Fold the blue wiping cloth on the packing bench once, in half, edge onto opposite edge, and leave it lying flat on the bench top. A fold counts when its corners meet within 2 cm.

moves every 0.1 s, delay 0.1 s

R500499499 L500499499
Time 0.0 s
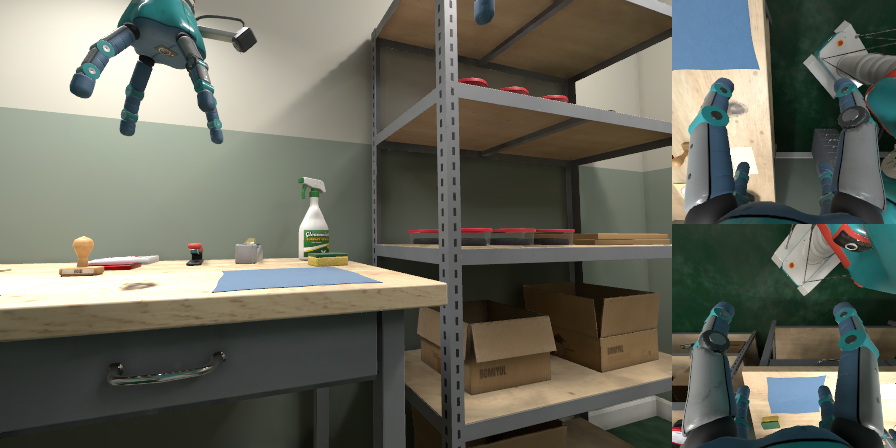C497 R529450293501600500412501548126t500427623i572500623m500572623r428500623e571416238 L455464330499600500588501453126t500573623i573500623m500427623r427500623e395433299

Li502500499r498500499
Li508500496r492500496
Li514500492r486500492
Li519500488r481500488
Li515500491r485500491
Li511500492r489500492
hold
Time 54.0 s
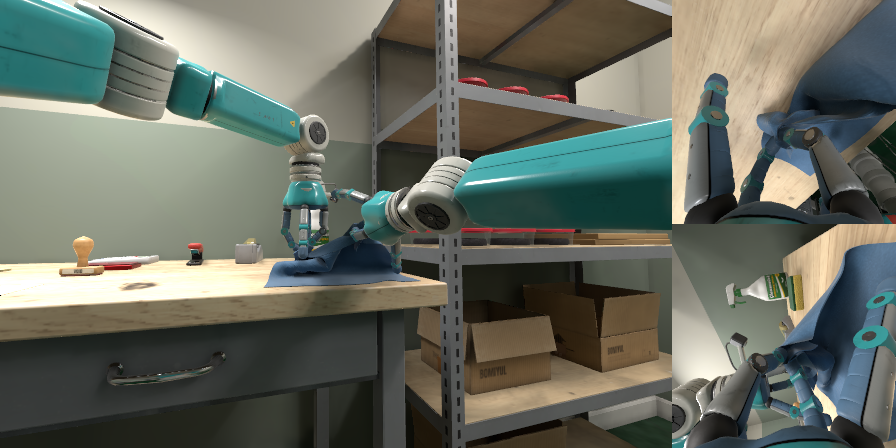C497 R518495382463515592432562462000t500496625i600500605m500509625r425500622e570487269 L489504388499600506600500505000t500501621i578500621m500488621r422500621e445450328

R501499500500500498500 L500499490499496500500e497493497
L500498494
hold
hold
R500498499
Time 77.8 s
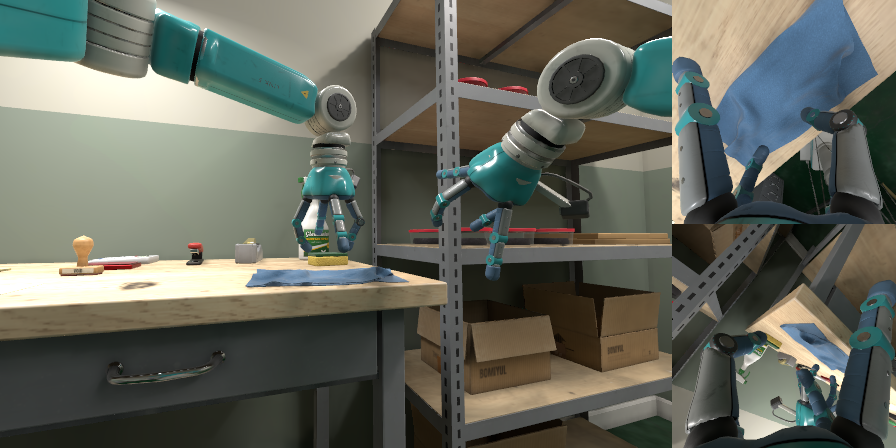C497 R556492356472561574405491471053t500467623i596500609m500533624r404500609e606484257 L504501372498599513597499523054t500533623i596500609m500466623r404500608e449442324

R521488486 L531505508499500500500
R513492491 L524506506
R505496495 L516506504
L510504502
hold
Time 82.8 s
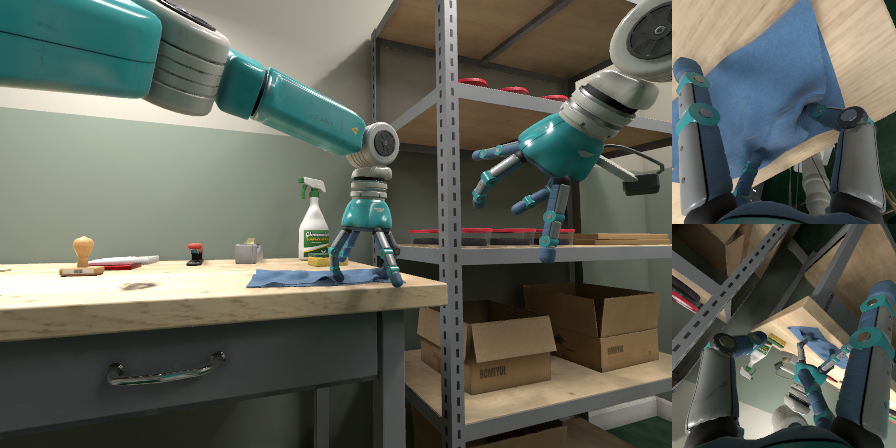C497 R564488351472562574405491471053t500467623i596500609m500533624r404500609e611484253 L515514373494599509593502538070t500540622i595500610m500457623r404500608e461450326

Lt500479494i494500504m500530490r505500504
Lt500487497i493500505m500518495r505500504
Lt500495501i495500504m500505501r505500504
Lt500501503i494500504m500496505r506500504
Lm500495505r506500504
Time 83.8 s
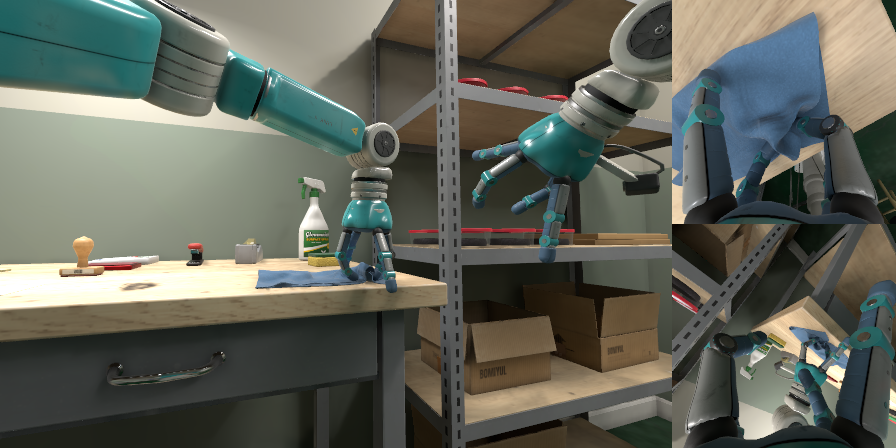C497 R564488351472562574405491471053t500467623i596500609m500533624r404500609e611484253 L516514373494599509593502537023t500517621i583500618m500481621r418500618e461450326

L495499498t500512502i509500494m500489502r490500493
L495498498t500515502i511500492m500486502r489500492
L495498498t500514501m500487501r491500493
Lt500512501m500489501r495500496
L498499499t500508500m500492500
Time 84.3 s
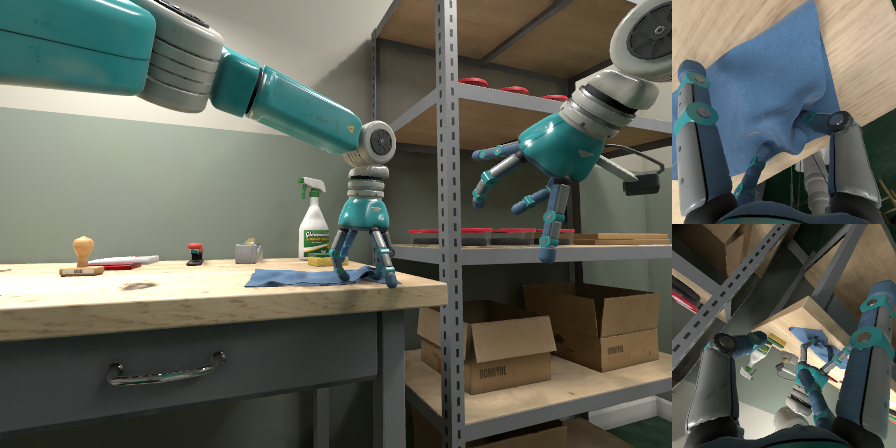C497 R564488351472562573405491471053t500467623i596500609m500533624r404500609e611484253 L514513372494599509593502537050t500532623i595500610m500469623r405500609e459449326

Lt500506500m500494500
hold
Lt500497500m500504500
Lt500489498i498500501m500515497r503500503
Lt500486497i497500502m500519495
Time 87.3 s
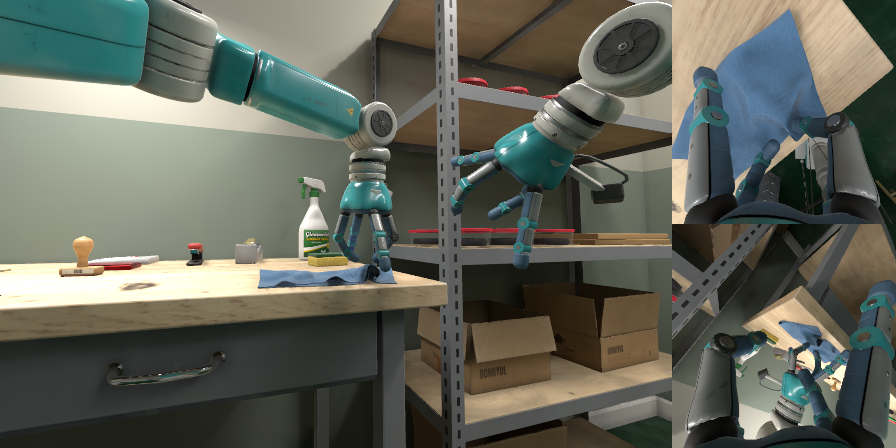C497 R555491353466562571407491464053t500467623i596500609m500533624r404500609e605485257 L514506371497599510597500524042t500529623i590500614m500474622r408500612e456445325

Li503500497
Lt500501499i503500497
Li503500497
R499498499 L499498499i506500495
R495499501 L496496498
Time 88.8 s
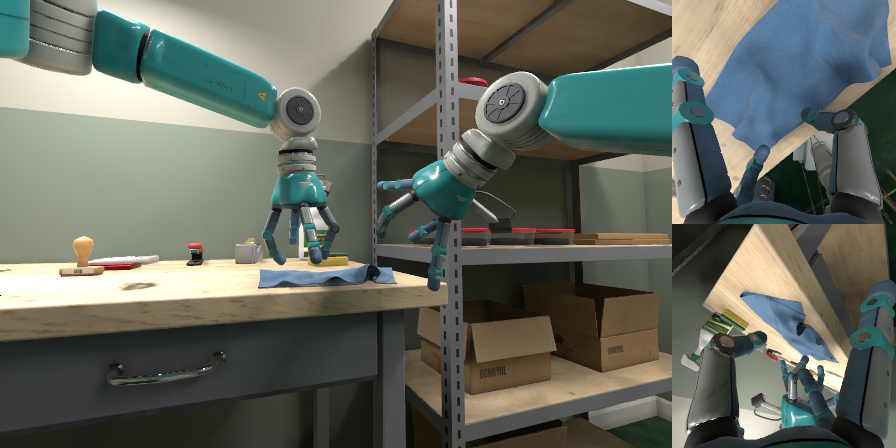C497 R527500362450562560419490443053t500467623i596500609m500533624r404500609e581486267 L488507365505599513595492529052t500533623i596500608m500467623r404500609e424441322

R484515505500495500500 L497506498
R491511502
R497507500500499500500 L500500499
R500503500
hold
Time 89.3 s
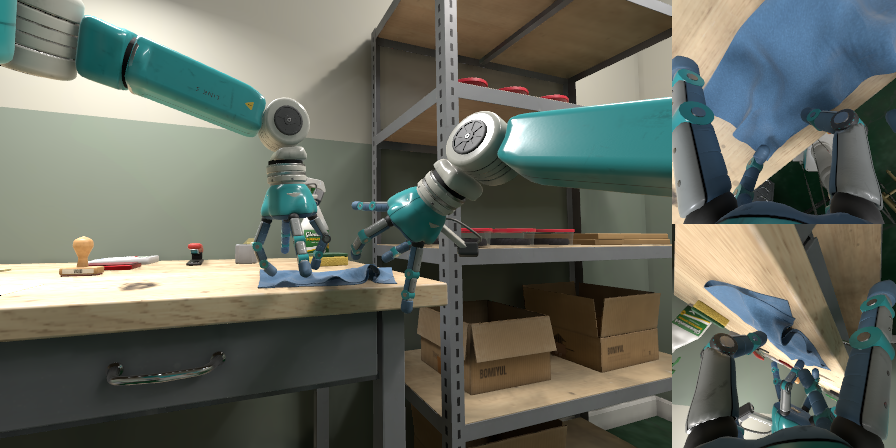C497 R521507364446562556423490437053t500467623i596500609m500533624r404500609e575488268 L487509364505599512595491529052t500533623i596500608m500467623r404500609e423442322

hold
R499502500 L500501499
R498507501501501501500 L500504500501499500500
R496510502 L500506500
R494509503 L500505499
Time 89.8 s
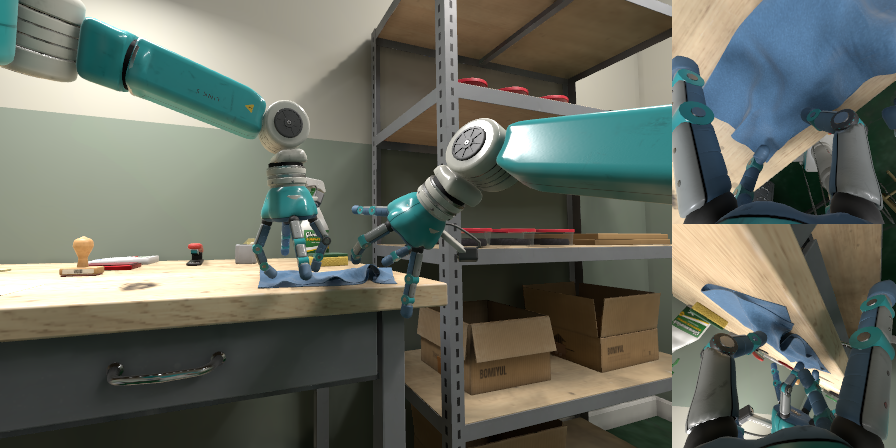C497 R521509365446562557423490437053t500467623i596500609m500533624r404500609e575489268 L487510364505599513595491529052t500533623i596500608m500467623r404500609e423442322

R493507502 L499503499
R493505501 L499502499
R494503501
R495502500 L500500499
hold
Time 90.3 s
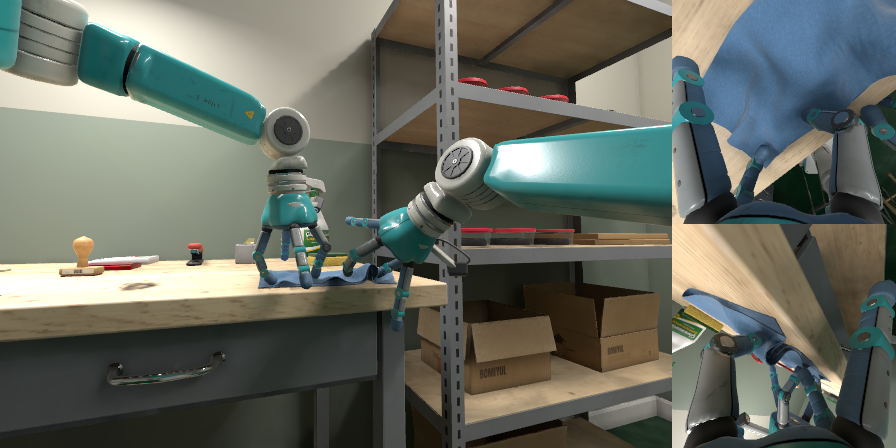C497 R518513366446562557423490438053t500467623i596500609m500533624r404500609e571490268 L487513364505599513595491530052t500533623i596500608m500467623r404500609e423443322

hold
hold
R500499500498500504500 L499501500
R501499500496500506500 L499502500m500499501
R500500500497500504500
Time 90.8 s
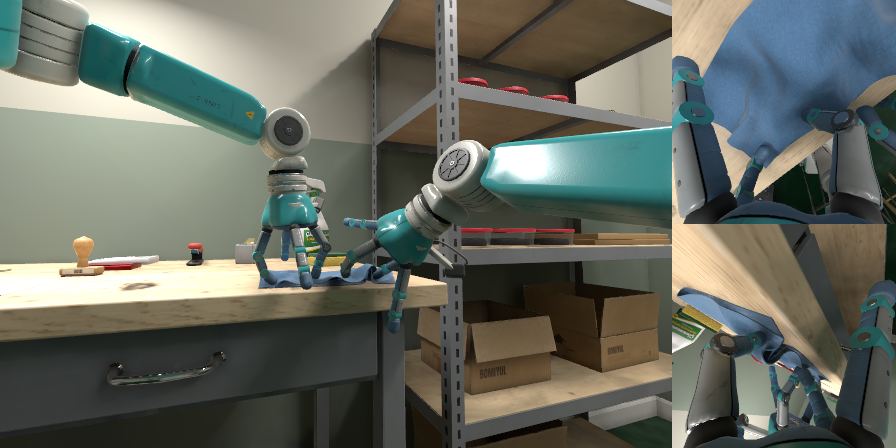C497 R517514366444561557423487438053t500467623i596500609m500533624r404500609e570491268 L487513364505599513595491530052t500533623i596500608m500468623r404500609e424443323

L500502500m500498501
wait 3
Lm500498502
hold
Lm500497502
hold
hold
R500499501
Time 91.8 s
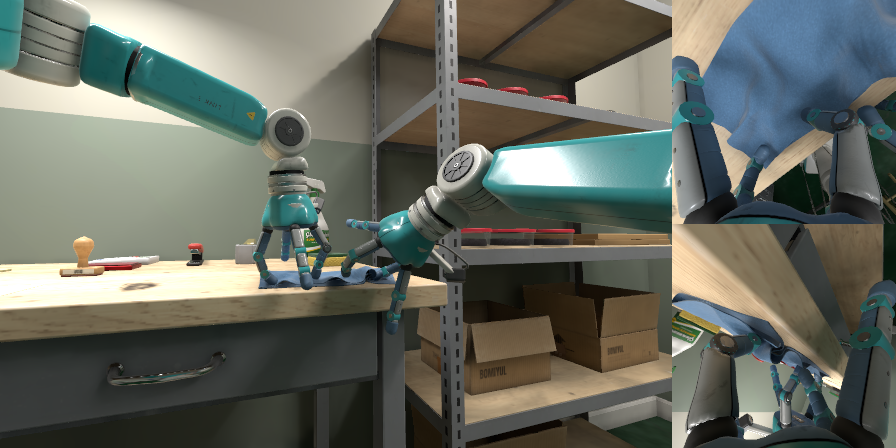C497 R517514366442560555423483438053t500467623i596500609m500533624r404500609e569491268 L487513364505599513595492530052t500533623i596500608m500467623r404500609e424443323

R500499501499499500500
R499500500
hold
Lm500496502
hold
R501500500
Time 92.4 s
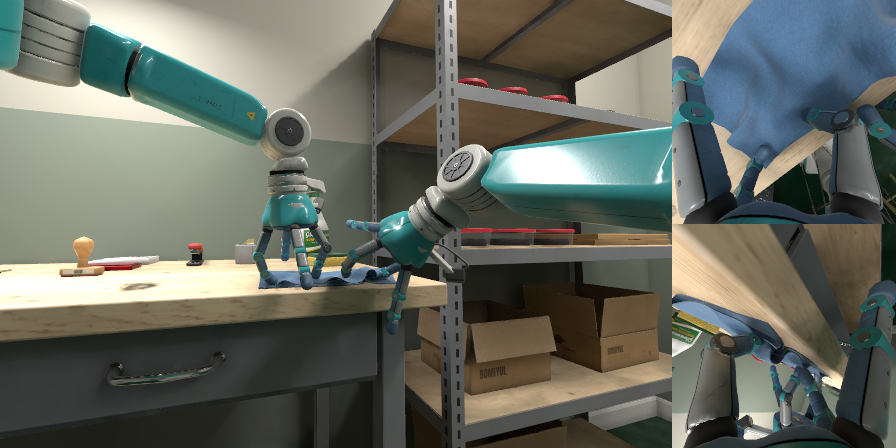C497 R517514367442561554424482438053t500467623i596500609m500533624r404500609e568490269 L487513364505599513595491530052t500533623i596500608m500467623r404500609e424443323

R503500501501500501500
R506501502
R509500503502501502500
R512500504503501502500 Lm500496501
R515500504503501503500t500498501
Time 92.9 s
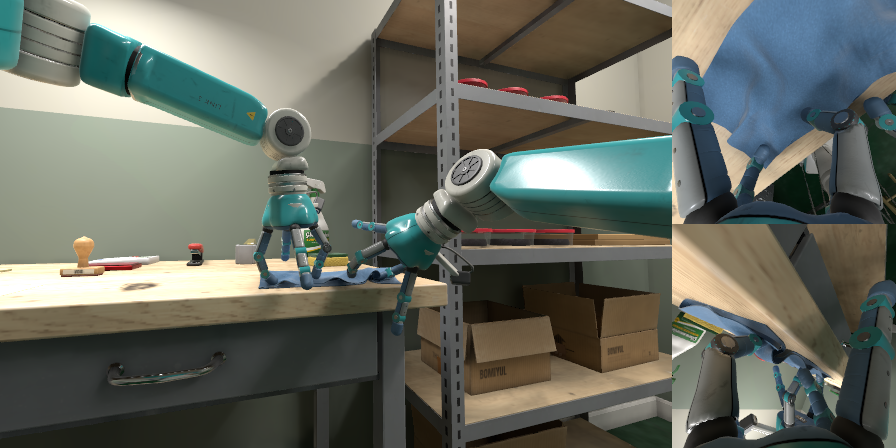C497 R520514368441558556424483438051t500468623i596500609m500533624r404500609e569491268 L487513364505599513595491530052t500533623i596500608m500467623r404500609e424443323

R515500504t500497501 Lm500495501
R514500504501501501500
R513500505t500496501
R513500505
R511500504
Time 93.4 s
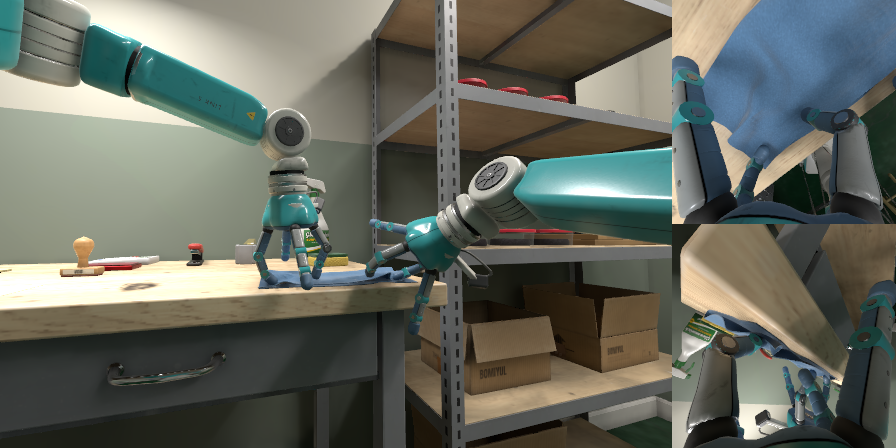C497 R528514370440555558424482438051t500468623i596500609m500533624r404500609e572491268 L487513364505599513595491530053t500533623i596500608m500467623r404500609e424443323

R508501502t500496501
R505501501
Rt500495501 Lm500495502
Rt500494501
Rt500493501 Lm500494502
hold
R501499500t500493501
R500497500t500493501
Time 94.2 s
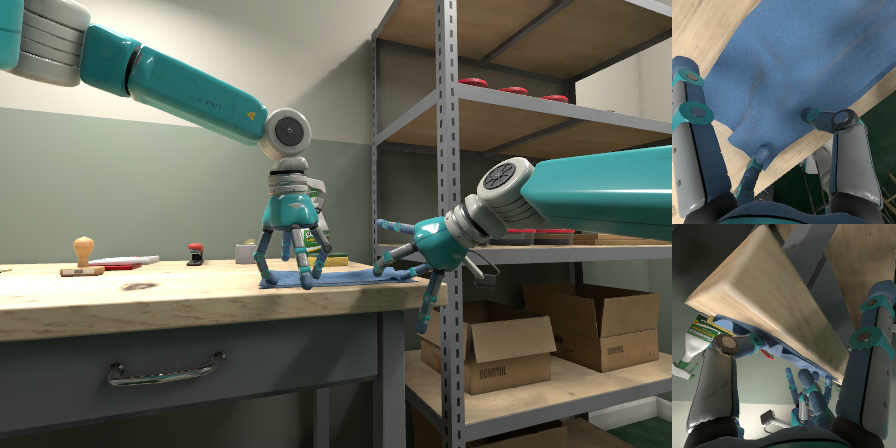C497 R530514371440555558424482438051t500468623i596500609m500533624r404500609e572490268 L487513364505599513595491530052t500533623i596500608m500468623r404500609e424443323

R500492499t500493501 Lm500493502
R501486498t500495500
R503480496t500501500
R506477494t500504499 Lm500493502
R509478492t500505500
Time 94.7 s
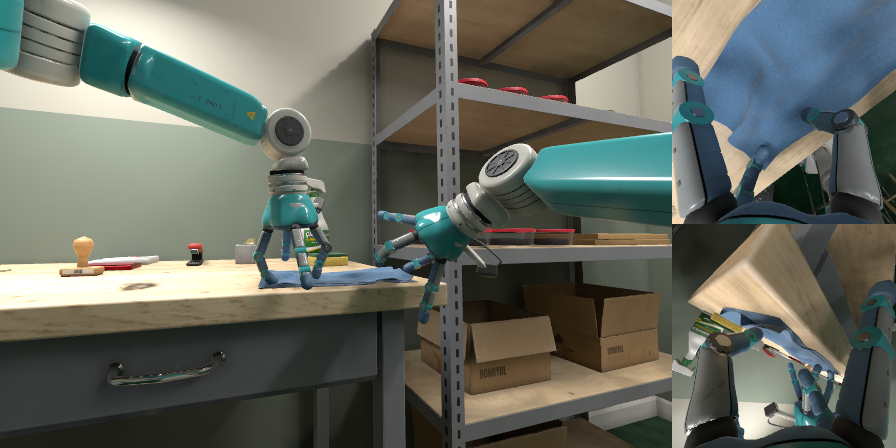C497 R531510370440555558423482438058t500462624i596500609m500533624r404500609e574489268 L487513364505599513595491530052t500533623i596500608m500467623r404500609e424443323

R510482492
R507489494500499500500t500502500
Lm500493502
hold
R499498500
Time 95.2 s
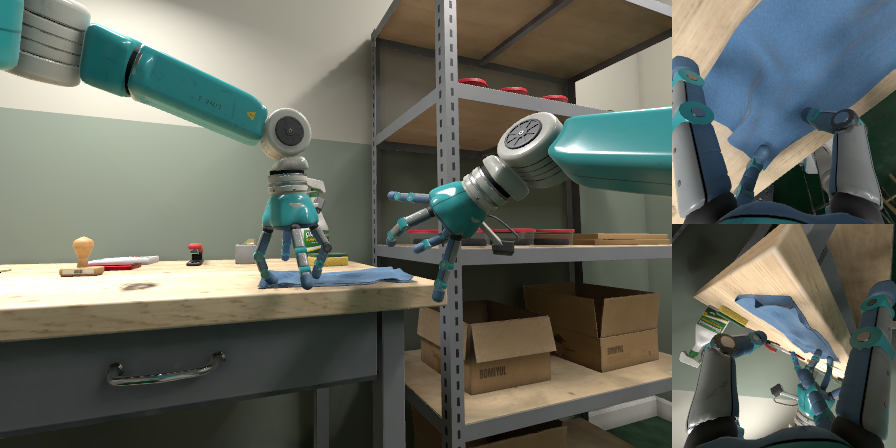C497 R535502367440555558424482438053t500467623i596500609m500533624r404500609e580489267 L487513364505599513595491530053t500533623i596500608m500467623r404500609e424443323

hold
hold
hold
R500496499 L498499499m500492502
R500490499 L498493499e500495497
R500481498 L498484498
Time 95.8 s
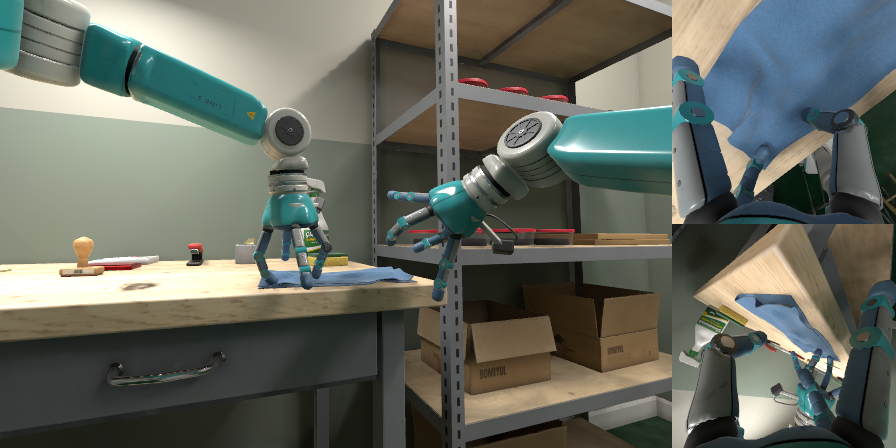C497 R535502367440555558424482438053t500467623i596500609m500533624r404500609e580488267 L487513364505599513595491530053t500533623i596500608m500466624r404500609e424443323

R502473496 L499473495m500499500
R508464491 L497464488500500500500m500505498
R515461486 L495460481m500506498
R522463480 L493463472m500505499
R526469476e533494489 L491469465
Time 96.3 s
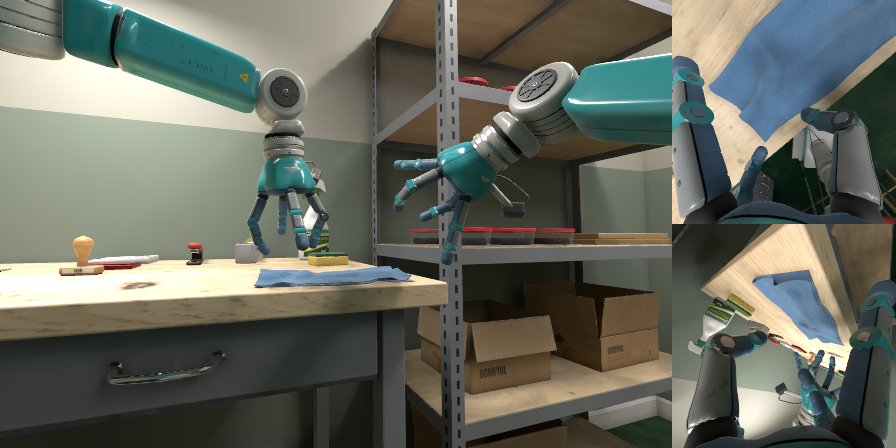C497 R539485363440555558424482438053t500467623i596500609m500533624r404500609e588481265 L486497358505599513595491530055t500533623i596500608m500465623r404500609e419436317

R530475473 L489474460
R531478472 L488478459
R529482474 L488483462e481493485
R526487477 L490487466
R519491484 L493491475
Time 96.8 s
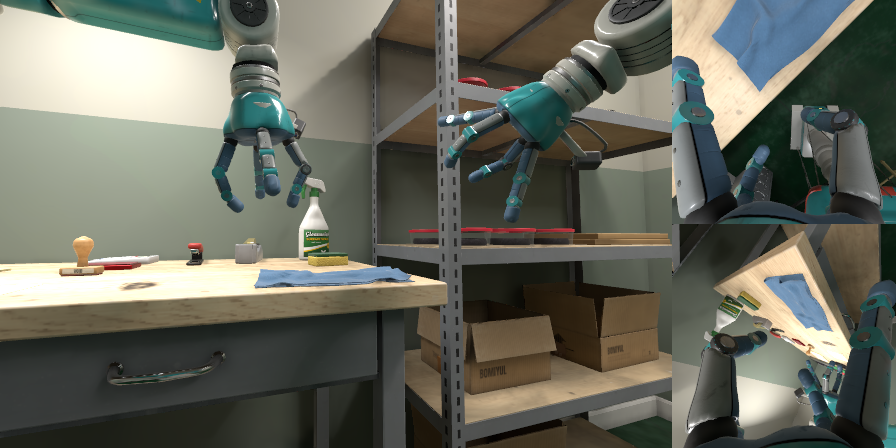C497 R555474349440555558424482438053t500467623i596500609m500533624r404500609e604481257 L480486339505599514595491530053t500533623i596500608m500466623r404500609e408432309

R511495490 L495494485
R504496495 L497497494
hold
hold
hold
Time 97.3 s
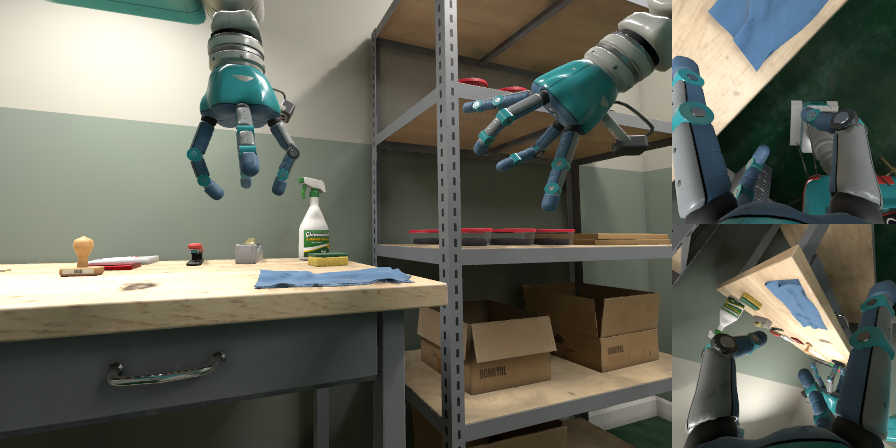C497 R559472346440555558424482438053t500467623i596500609m500533624r404500609e607481256 L478484333505599513595491530053t500533623i596500608m500466623r404500609e406432307

hold
hold
hold
hold
hold
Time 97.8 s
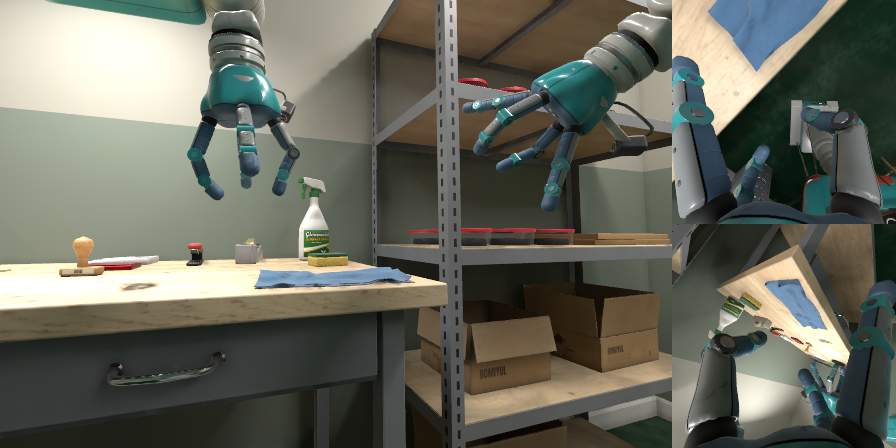C497 R559472346440555558424482438053t500467623i596500609m500533624r404500609e607481256 L478484333505599513595491530053t500533623i596500608m500466623r404500609e406432307

hold
hold
hold
hold
hold
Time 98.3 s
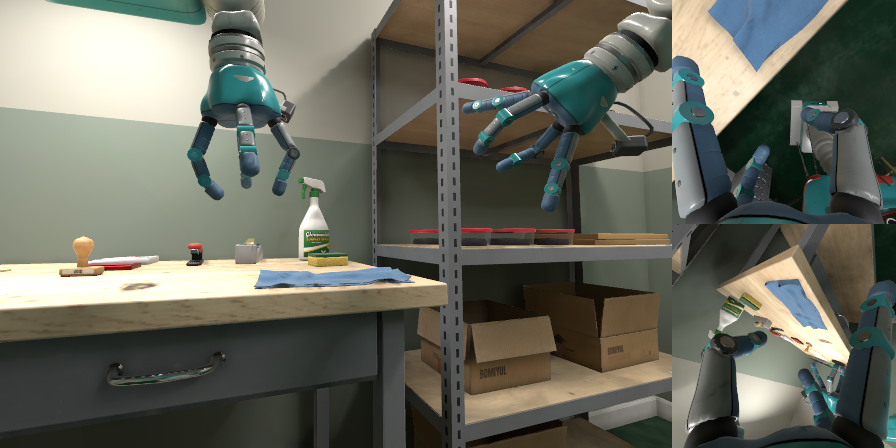C497 R559472346440555558424482438053t500467623i596500609m500533624r404500609e607481256 L478484333505599513595491530053t500533623i596500608m500466623r404500609e406432307

done
